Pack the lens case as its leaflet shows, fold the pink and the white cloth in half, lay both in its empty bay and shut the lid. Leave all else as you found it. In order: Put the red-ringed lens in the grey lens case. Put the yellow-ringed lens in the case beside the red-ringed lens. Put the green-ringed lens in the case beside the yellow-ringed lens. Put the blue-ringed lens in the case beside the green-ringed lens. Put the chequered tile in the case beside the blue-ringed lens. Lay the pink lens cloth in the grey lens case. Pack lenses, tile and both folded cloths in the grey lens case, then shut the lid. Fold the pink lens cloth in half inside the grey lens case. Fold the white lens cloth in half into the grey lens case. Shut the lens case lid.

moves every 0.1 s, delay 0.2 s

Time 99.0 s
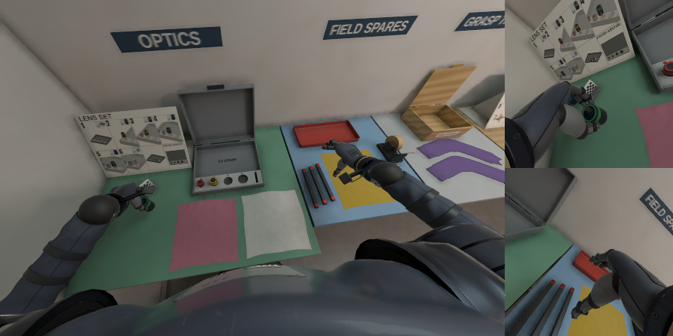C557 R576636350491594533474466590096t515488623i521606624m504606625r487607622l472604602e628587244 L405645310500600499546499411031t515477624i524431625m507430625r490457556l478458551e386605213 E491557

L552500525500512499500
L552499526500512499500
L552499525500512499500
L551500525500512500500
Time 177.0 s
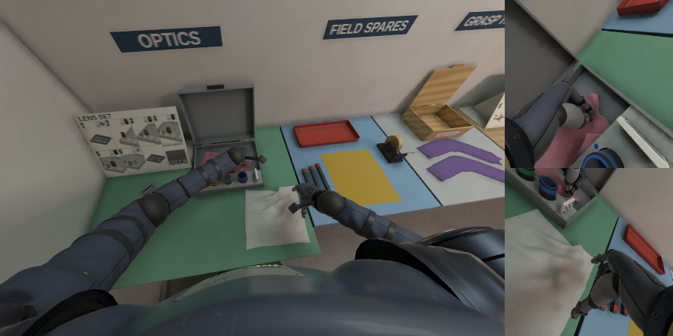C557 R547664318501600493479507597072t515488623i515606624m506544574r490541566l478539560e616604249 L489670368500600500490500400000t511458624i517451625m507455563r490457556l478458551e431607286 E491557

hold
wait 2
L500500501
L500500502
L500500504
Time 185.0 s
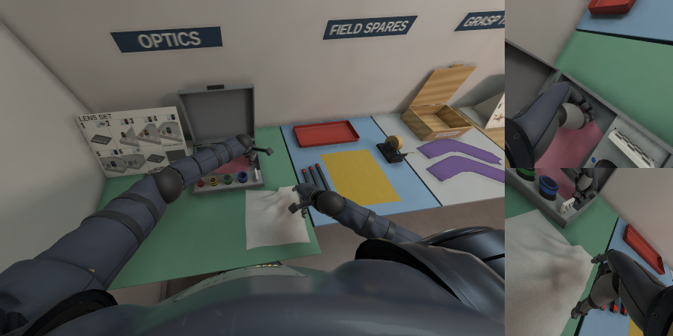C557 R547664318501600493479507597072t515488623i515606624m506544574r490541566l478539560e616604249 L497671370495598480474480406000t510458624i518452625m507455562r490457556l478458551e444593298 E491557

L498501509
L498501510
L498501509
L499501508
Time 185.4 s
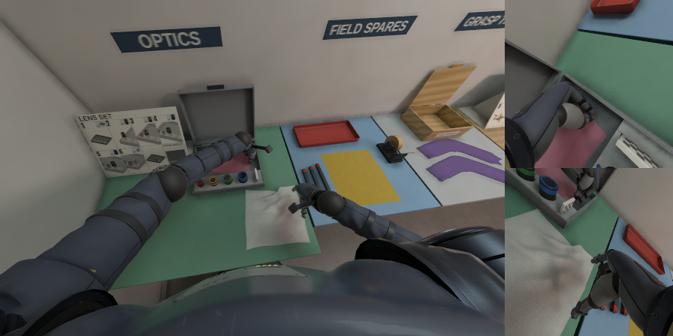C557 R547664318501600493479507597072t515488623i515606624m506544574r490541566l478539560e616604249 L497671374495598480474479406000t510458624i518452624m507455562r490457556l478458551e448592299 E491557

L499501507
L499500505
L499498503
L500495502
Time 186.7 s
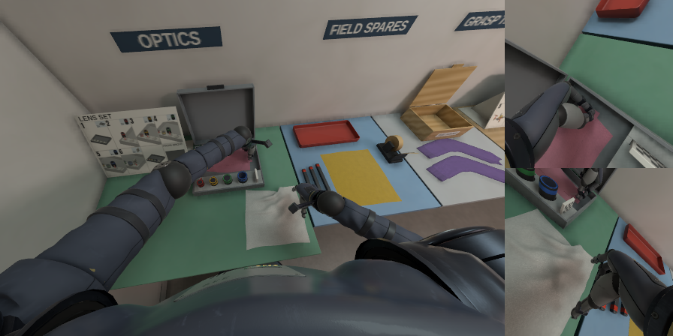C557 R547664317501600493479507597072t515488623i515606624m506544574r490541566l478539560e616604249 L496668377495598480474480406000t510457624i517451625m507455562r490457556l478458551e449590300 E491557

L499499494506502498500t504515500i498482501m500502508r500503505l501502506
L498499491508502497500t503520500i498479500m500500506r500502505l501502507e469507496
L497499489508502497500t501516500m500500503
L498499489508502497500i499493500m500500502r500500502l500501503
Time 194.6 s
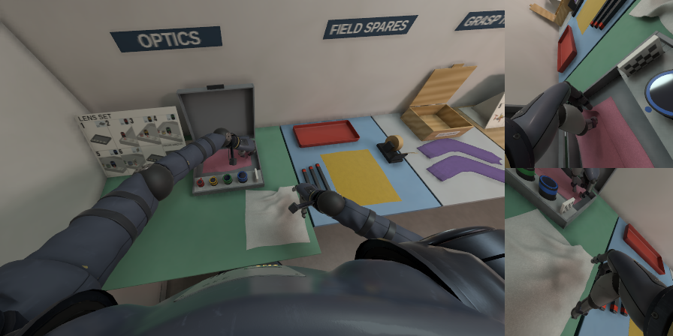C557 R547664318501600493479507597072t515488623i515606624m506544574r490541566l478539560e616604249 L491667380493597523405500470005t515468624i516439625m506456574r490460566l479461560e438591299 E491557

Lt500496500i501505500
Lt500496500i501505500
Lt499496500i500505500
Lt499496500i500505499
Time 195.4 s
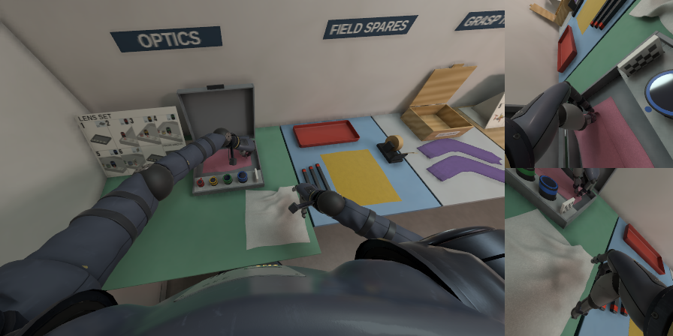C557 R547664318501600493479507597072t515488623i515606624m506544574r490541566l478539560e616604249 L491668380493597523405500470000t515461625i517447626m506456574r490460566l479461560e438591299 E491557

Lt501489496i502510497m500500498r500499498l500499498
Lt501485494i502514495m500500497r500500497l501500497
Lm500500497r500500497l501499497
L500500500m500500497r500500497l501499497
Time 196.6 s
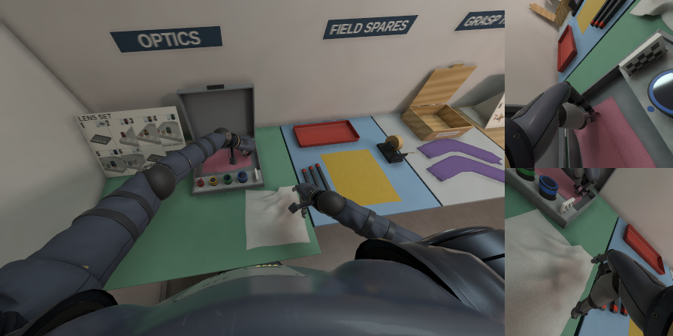C557 R547664318501600493479507597072t515488623i515606624m506544574r490541566l478539560e616604249 L491668381493597523405500470000t514461625i516448626m506456564r490459557l478459552e440591299 E491557

hold
Lr500498499
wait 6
L500498500
L499496501
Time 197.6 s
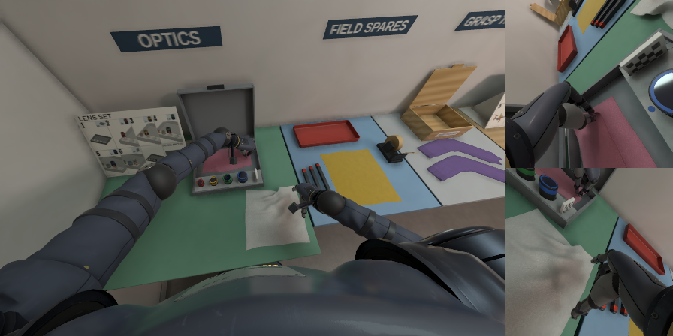C557 R547664318501600493479507597072t515488623i515606624m506544574r490541566l478539560e616604249 L491668381493597523405500470000t514461625i516448626m506455563r490457556l478458551e440591299 E491557

L499492502
L498490502
L498488502
L498487502e492491504
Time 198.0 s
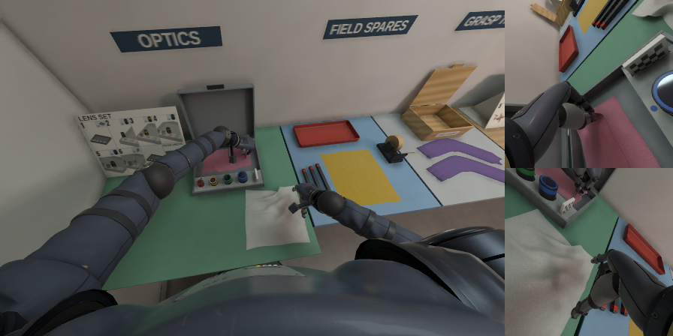C557 R547664318501600493479507597072t515488623i515606624m506544574r490541566l478539560e616604249 L491665382493597523405500470000t514461625i516448626m506455563r490457556l478458551e438590300 E491557

L498486502
L497485500
L497485498
L497486497
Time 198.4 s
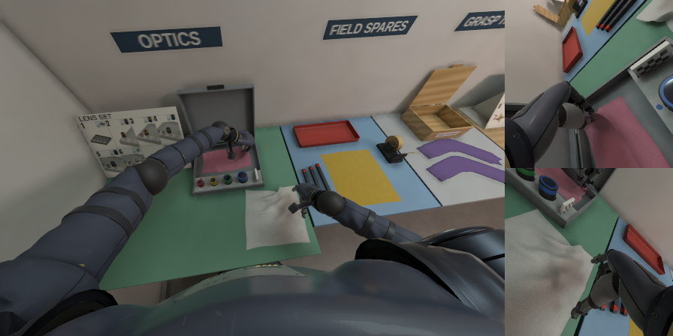C557 R547665318501600493479507597072t515488623i515606624m506544574r490541566l478539560e616604249 L490659382492597523405500470000t514461625i516448626m506455563r490457556l478458551e434587301 E491557

L499487496
L500489494
L500492493
L500494492
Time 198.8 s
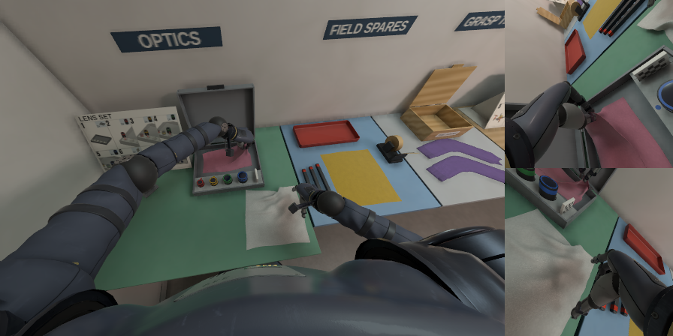C557 R547665317501600493479507597072t515488623i515606624m506544574r490541566l478539560e616604249 L489653380492597523405500470000t514461625i516448626m506455563r490457556l478458551e428585301 E491557

L500496494
L500497496
L500499498
hold
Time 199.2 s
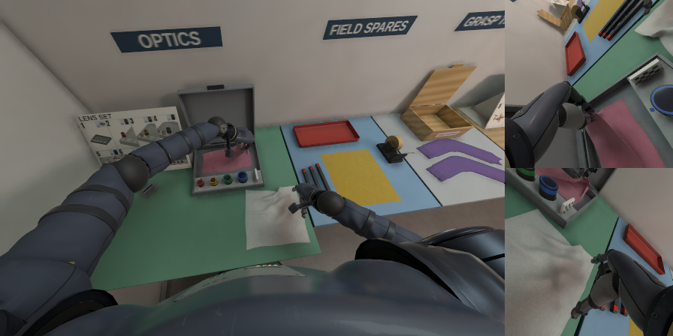C557 R547665318501600493479507597072t515488623i515606624m506544574r490541566l478539560e616604249 L489652378493597523405500470000t514461625i516448626m506455563r490457556l478458551e424584301 E491557

hold
L500501498
L501502496
L501504492
L502505489
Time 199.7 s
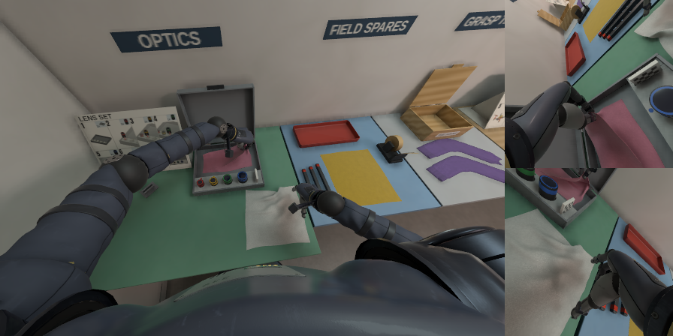C557 R547665318501600493479507597072t515488623i515606624m506544574r490541566l478539560e616604249 L489652377492597523405500470000t514461625i516448626m506455563r490457556l478458551e424584300 E491557

L502507488
L503508488
L503510489e496502498
L503511490
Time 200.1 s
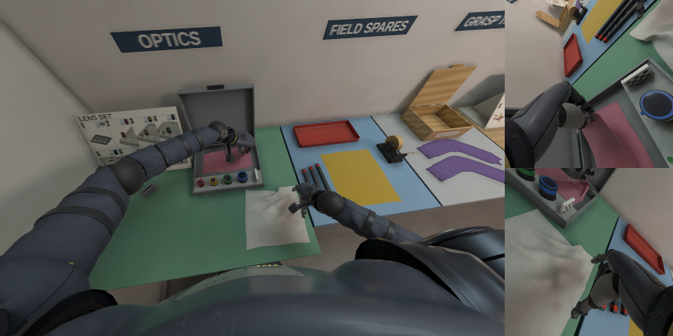C557 R547665318501600493479507597072t515488623i515606624m506544574r490541566l478539560e616604249 L490655373492597523405500470000t514461625i516448626m506455563r490457556l478458551e421586299 E491557

L503511491
L503512492
L503511494
L503511496
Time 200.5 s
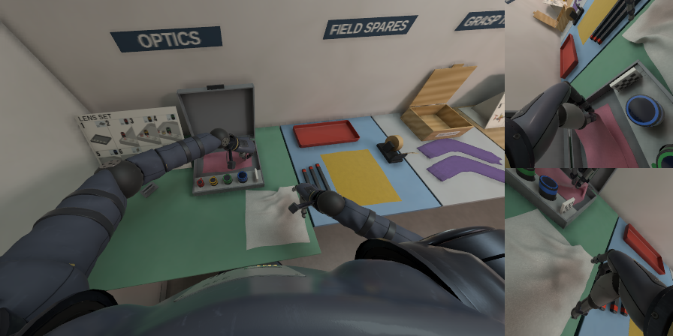C557 R547664318501600493479507597072t515488623i515606624m506544574r490541566l478539560e616604249 L492660369493597523405500470000t514461625i516448626m506455563r490457556l478458551e421587298 E491557

L502511498
L501511500
L501510500
L501509500
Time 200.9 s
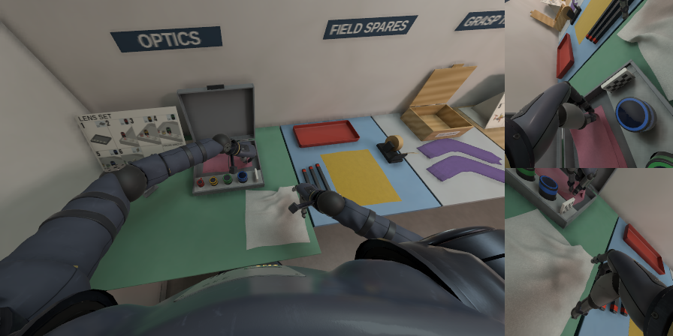C557 R547664318501600493479507597072t515488623i515606624m506544574r490541566l478539560e616604249 L493664368493597523405500470000t514461625i516448626m506455563r490457556l478458551e423590297 E491557

L501507500
L501504501
hold
hold
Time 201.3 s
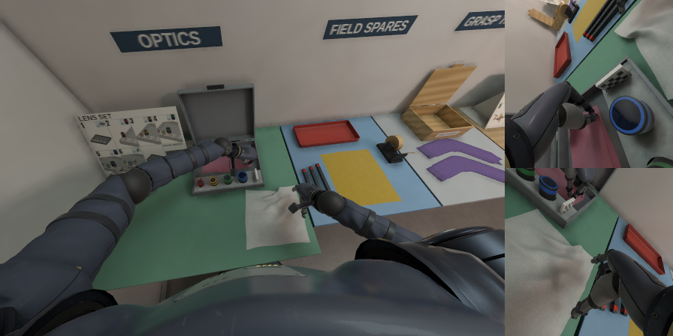C557 R547664318501600493479507597072t515488623i515606624m506544574r490541566l478539560e616604249 L493668368493597523405500470000t514461625i516448626m506455563r490457556l478458551e425592296 E491557

hold
Lt502487495i502511496m500500501r499500501
L500501500t501499498i500499499m500501505r499501502l501502502
Lt501512499i499484500m500501509r500501505l501502506
Lt500516500i498480500m500499507r500502505l501502508
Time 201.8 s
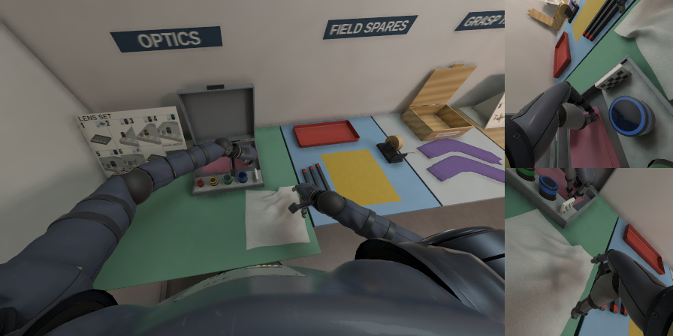C557 R547664318501600493479507597072t515488623i515606624m506544574r490541566l478539560e616604249 L493668368493597523405500470000t515462625i517448626m506456564r490457557l478459552e425592296 E491557

Lt500515500m500500506l500501506
Lt500507500r500500502l500500502
Lr500500502l500500501
Lr500500502
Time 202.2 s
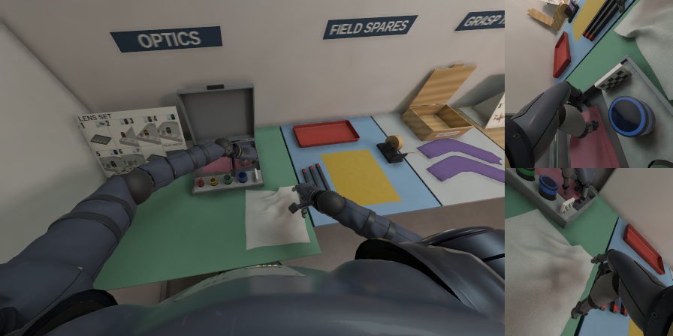C557 R547664318501600493479507597072t515488623i515606624m506544574r490541566l478539560e616604249 L493668368493597523405500470020t515477624i515429626m506456573r490459562l478461559e425592296 E491557

Lr500500502
Li500501500r500500502
hold
L501500500r500501501
L502501500r500501501
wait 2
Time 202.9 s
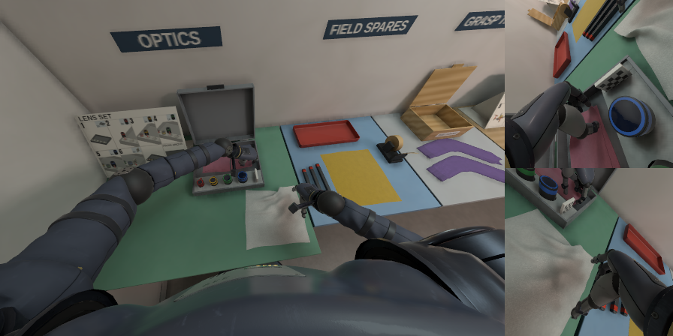C557 R547664318501600493479507597072t515488623i515606624m506544574r490541566l478539560e616604249 L494668368493597523405500470020t515478624i515429626m506456574r490459566l478461560e426592296 E491557

hold
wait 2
L501497500
L501494500
L501491500
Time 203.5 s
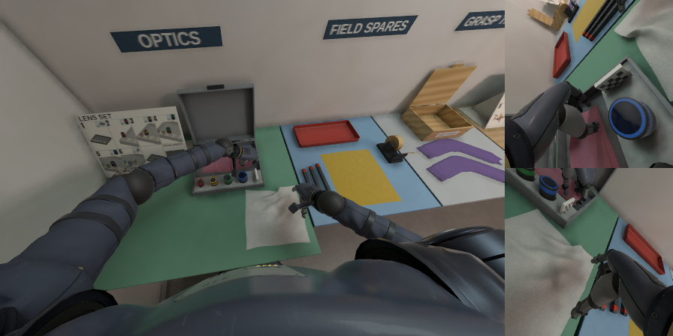C557 R547664318501600493479507597072t515488623i515606624m506544574r490541566l478539560e616604249 L494668368493597523405500470020t515478624i515429626m506456574r490460566l478461560e426592297 E491557

L500489500
L500487501
L498486503
L497486505
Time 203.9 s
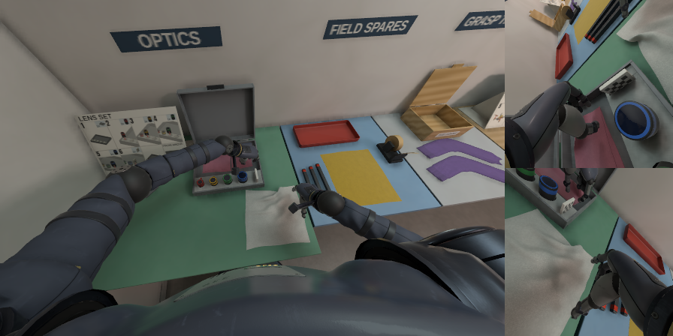C557 R547664318501600493479507597072t515488623i515606624m506544574r490541566l478539560e616604249 L494664368492597523405500470020t515478624i515429626m506456574r490460566l478461560e424590297 E491557

L494486506
L493488506
L495492504
L498495502e498495502
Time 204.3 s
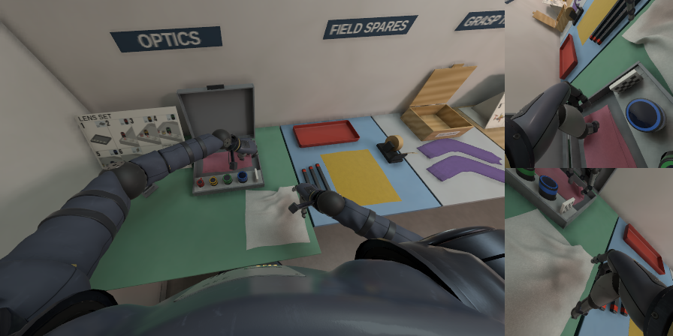C557 R547664318501600493479507597072t515488623i515606624m506544574r490541566l478539560e616604249 L492658371492597523405500470020t515478624i515429626m506456574r490460566l478461560e422587298 E491557

L499498501e499496502
hold
hold
hold
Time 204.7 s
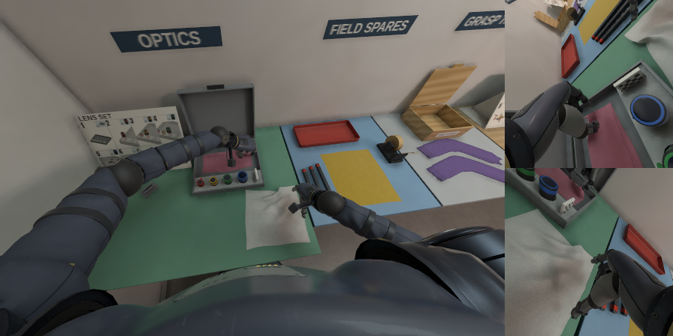C557 R547664317501600493479507597072t515488623i515606624m506544574r490541566l478539560e616604249 L491657371493597523405500470020t515478624i515429626m506456574r490460566l478461560e421586299 E491557

L500500500500498499500t500492500i501509500
L500501500500495498500t500488500i501513500
L498504500500490497500t500491500i500507500
L497505500501486496500t500495499i500506498r500500499l500500499
L497506500501483495500t500498500i500502500r500499500l501500500
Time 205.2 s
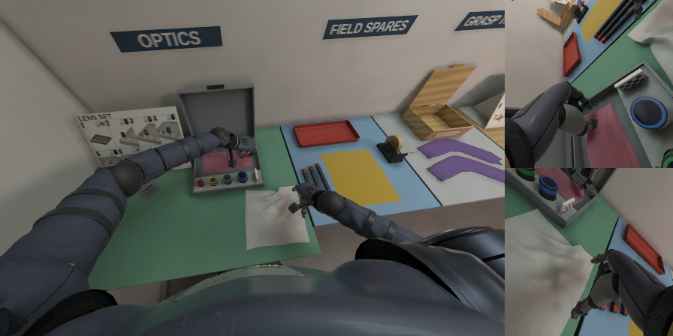C557 R547664318501600493479507597072t515488623i515606624m506544574r490541566l478539560e616604249 L491657371493597523407502463005t515468624i516439626m506456574r490460566l478461560e420586298 E491557

L498506500501482495500t500499499i500503499r500499500
L499507500502482495500t500495498i501506498m500500498r500500499l500500499
L500507502502482494500t500499500i500501500m500500501r500501500l499500500
L500507503502482494500t500497500i500503500m500500499r500500499l500500499
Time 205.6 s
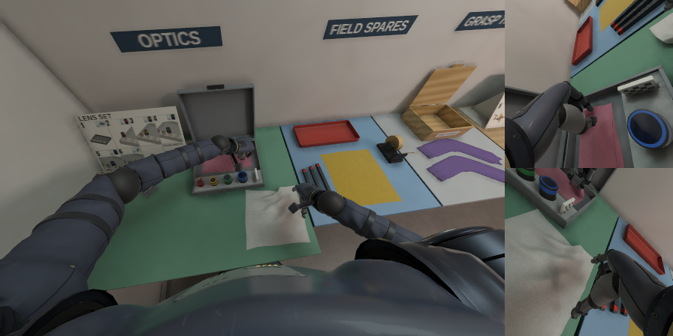C557 R547664318501600493479507597072t515488623i515606624m506544574r490541566l478539560e616604249 L490660371495597523422511438000t515464623i516445624m506456573r490460565l479461559e418591294 E491557

L500507504503482495500t501494498i501506498m500500497r500500497l501499498
L500507505503484496500t500501501i500497501m500500501r500500501l501500501
L500506506503486496500m500500502
L500504509502490498500
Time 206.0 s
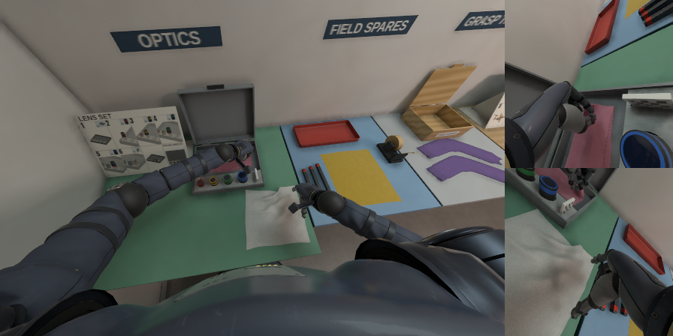C557 R547664318501600493479507597072t515488623i515606624m506544574r490541566l478539560e616604249 L490663374496597525441518422000t516463623i517445625m506456573r490460565l479461559e422601288 E491557

L501503512501495499500
L501502515501498500500
L500502515
L500501515
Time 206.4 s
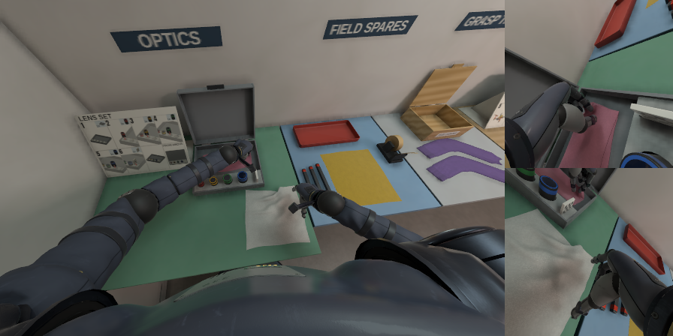C557 R547664318501600493479507597072t515488623i515606624m506544574r490541566l478539560e616604249 L491665378496596526447520418001t515465624i516442626m506456574r490460566l479461560e427603288 E491557

L501500515
L501501515
L501502514
L500503513
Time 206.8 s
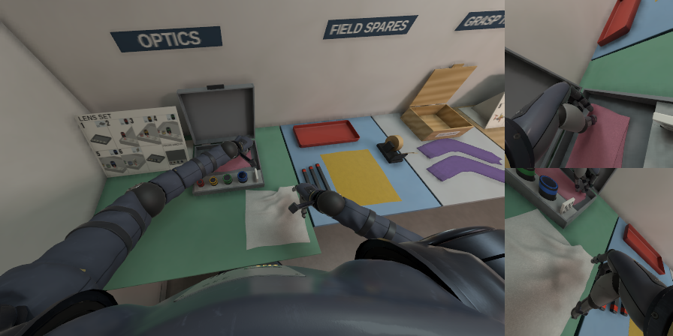C557 R547664318501600493479507597072t515488623i515606624m506544574r490541566l478539560e616604249 L491665385496596526447520418001t515465624i516442626m506456574r490460566l479461560e432600292 E491557

L500503511e513491508
L501504510e513490509
L501504510e514490508
L501505509e516491507
